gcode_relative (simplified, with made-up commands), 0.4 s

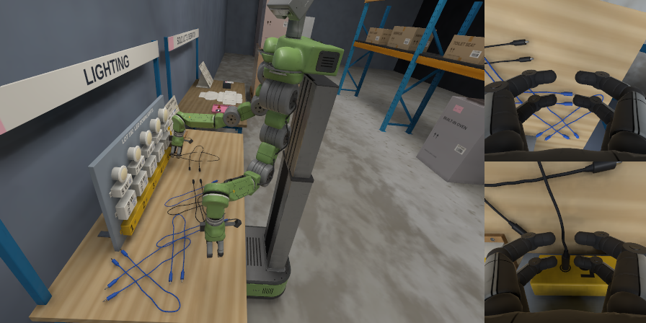R 585 -230 847, 14 0 -99, -6 100 0, 22, tips 19 -19 131, 18 19 131, -18 19 131, -18 -19 131. L 272 489 918, 0 -1 -100, -17 98 -1, 22, tips 18 19 130, 18 -19 131, -18 -19 131, -18 19 131. Base. Camera 239 1014 1636, -5 -84 -54, -100 0 10

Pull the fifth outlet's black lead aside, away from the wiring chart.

T1 G91 G1 X-68.8 Y-11.9 Z16.3 A-0.1 B3.4 C5.1 S22.6
T2 G91 G1 X-0.4 Y0.1 Z0.1 A0.0 B0.0 C0.0 S22.3
